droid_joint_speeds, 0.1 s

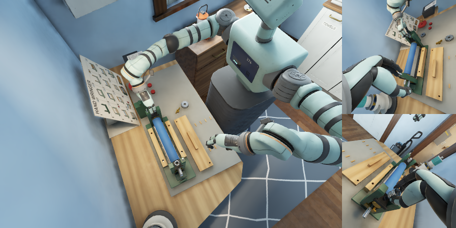R joints 90 26 -45 51 128 -100 -18, 603 -2 202, -3 0 -100, 0 100 0, 14, tips 13 26 104, 18 53 105, 4 52 105. L joints 108 105 -80 114 139 -74 12, 451 313 315, 0 0 -100, -76 65 0, 41, tips 13 -12 105, 18 -66 106, 3 -65 105. Torso joints 215. Base. Camera 642 394 875, -14 -43 -89, -91 42 -6

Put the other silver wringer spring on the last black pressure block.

[-0.02, -0.02, 0.00, -0.02, -0.03, 0.02, -0.03, 1.00, 0.000, 0.000, 0.000, 0.000, 0.000, 0.000, 0.000, 0.000, 0.000, -0.01, 0.01, 0.00, 0.00, 0.01, 0.01, -0.03, 0.49, 0.000, 0.000, 0.000, 0.000, 0.000, 0.000, 0.000, 0.000, 0.000, 0.000, 0.000, 0.000, 0.00]
